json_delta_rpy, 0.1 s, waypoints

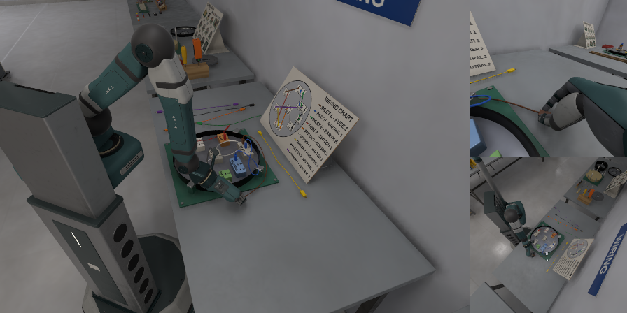R 156 -451 21, 48 -26 -84, -47 -88 0, 1, tips 15 35 124, 17 58 125, 7 44 65. Base. Camera -466 -662 766, 72 27 -65, 35 -94 0

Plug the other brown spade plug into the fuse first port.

{"arm": {"position": {"x": -10.5, "y": 1.0, "z": 3.8}, "rotation": {"roll": 0.1, "pitch": -0.1, "yaw": 0.6}, "grip": 0.00, "thumb": {"thumb_x": 0.6, "thumb_y": 7.9, "thumb_z": -2.0}, "index": {"index_x": 0.0, "index_y": -7.9, "index_z": -2.0}, "middle": {"middle_x": 0.0, "middle_y": -0.1, "middle_z": -0.8}}, "base": {"forward": 0.3, "left": 0.0, "turn_left": 0.1}}
